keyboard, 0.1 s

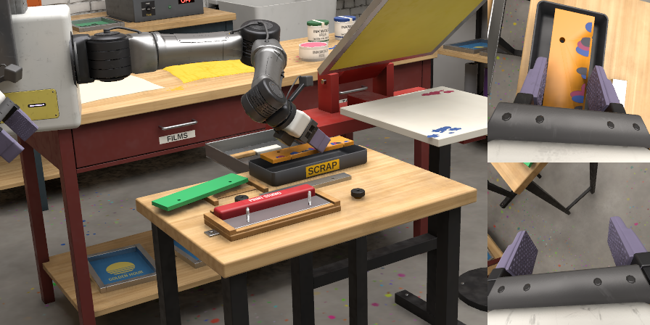R -435 410 1430, 63 77 5, -2 9 -100, 94. L 130 542 1765, 64 67 37, 50 0 -86, 53. Camera 608, -2 32 95, 100 6 0

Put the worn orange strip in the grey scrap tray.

L> f2 x12
